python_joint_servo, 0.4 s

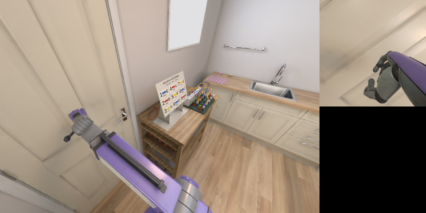R joints -19 107 14 -26 -39 12, 700 174 1235, 58 -12 -81, 81 24 54, 6, tips 18 30 103, 18 66 105, 6 36 87, -8 32 79, -18 32 71. Torso joints 700. Base. Head -40 36. Camera 23 116 1696, 62 -52 -59, -64 -77 0
arm.servo_j([-0.338, 1.861, 0.014, -0.448, -0.680, 0.204])
arm.gripper.move(0.006)
arm.move_thumb(0.018, 0.030, 0.103)
arm.move_index(0.018, 0.066, 0.105)
arm.move_middle(0.006, 0.036, 0.087)
arm.move_ring(-0.008, 0.032, 0.079)
arm.move_little(-0.018, 0.032, 0.071)
torso.move(0.700)
base.move(0.000, 0.000, 0.000)
head.move(-0.695, 0.632)

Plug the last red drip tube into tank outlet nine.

arm.servo_j([-0.189, 1.808, 0.013, -0.442, -0.673, 0.042])
arm.move_middle(0.006, 0.036, 0.086)
arm.move_ring(-0.009, 0.031, 0.077)
arm.move_little(-0.018, 0.033, 0.071)
